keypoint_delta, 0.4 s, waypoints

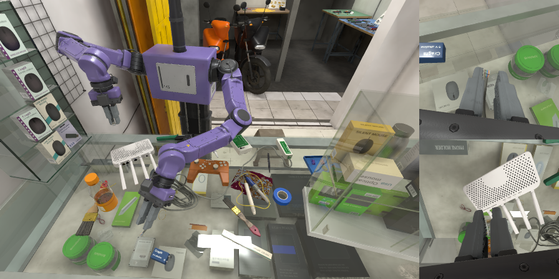R -370 436 598, 4 99 -17, 98 0 19, 11. L -201 572 262, -39 67 -64, -85 1 53, 18. Base. Camera 1608, 0 67 74, 100 1 0

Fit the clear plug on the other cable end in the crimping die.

R500500500511500502489500498 L501519499498500501498501501 B500500500
